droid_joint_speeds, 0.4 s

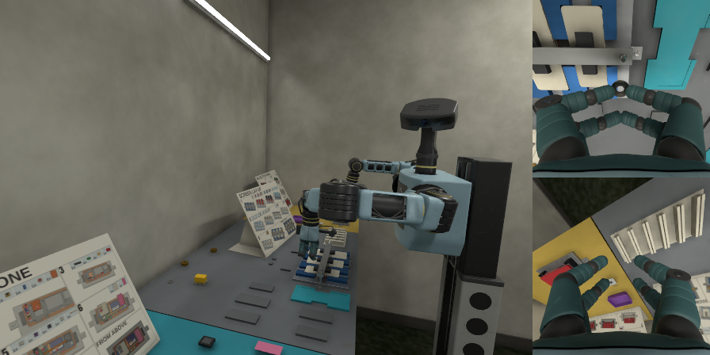R joints 78 117 -72 127 93 -84 -53, 313 -479 160, 16 -7 -99, 43 90 0, 34, tips 19 -25 131, 19 25 131, -19 25 131, -19 -25 131. L joints 100 36 -106 113 93 -77 -15, 414 94 81, 2 0 -100, 0 100 0, 11, tips 19 12 109, 19 -15 109, -19 -6 107, -19 6 107. Torso joints 643. Base. Camera 266 1072 521, 30 -94 -15, -95 -31 2

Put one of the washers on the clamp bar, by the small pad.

[0.00, 0.00, 0.00, 0.00, 0.00, 0.00, 0.00, 0.70, 0.000, 0.000, 0.000, 0.000, 0.000, 0.000, 0.000, 0.000, 0.000, 0.000, 0.000, 0.000, -0.06, 0.01, -0.06, 0.09, -0.11, 0.07, 0.09, 1.00, 0.000, 0.000, 0.000, 0.000, 0.000, 0.000, 0.000, 0.000, 0.000, 0.000, 0.000, 0.000, 0.000, 0.000, 0.000, 0.000]
